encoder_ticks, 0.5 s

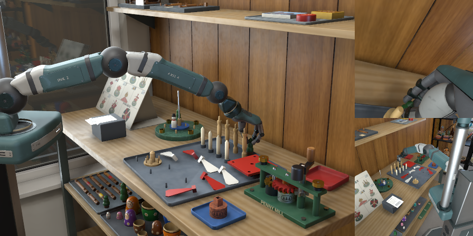R joints -22 69 47 22 15, 791 317 62, 2 18 -98, 98 17 5, 6, tips 15 36 125, 25 57 126, 6 58 125. Torso joints 637. Base. Camera 822 -1175 637, -19 93 -31, 98 19 -3
1801,2839,2585,2302,2222,6,15,36,125,25,57,126,6,58,125,637,0,0,2048

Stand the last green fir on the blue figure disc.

1783,2775,2613,2338,2223,0,18,49,121,22,49,123,6,53,122,637,0,0,2048
